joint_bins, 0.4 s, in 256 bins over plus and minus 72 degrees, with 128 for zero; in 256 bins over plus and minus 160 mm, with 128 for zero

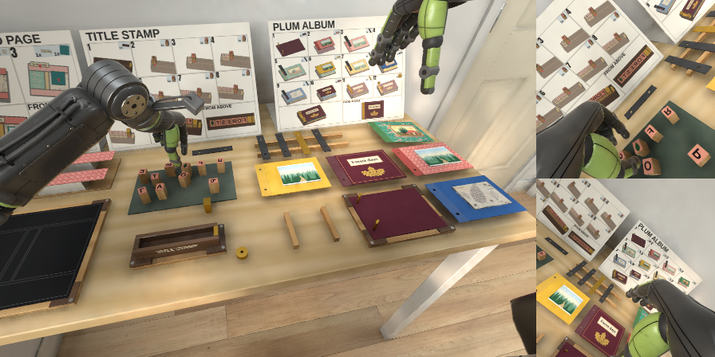R joints 99 60 -43 104 -99 115 -143, 420 -327 278, 0 0 -100, 100 0 0, 96, tips 15 -12 123, 21 106 124, 4 106 125, -13 107 122, -28 104 102. L joints 82 21 -66 85 56 -82 40, 589 37 69, 0 0 -100, -95 31 0, 16, tips 15 -25 124, 15 -68 126, 6 -44 74, -10 -40 66, -21 -39 60. Torso joints 262. Base. Camera 102 -25 416, 70 -21 -68, -28 -96 0

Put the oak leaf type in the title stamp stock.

128 128 128 128 128 128 128 255 128 128 128 128 128 128 128 128 128 128 128 128 128 128 128 127 127 127 125 127 130 127 44 128 128 128 128 128 128 128 128 128 128 128 128 128 128 128 128 128 128 128
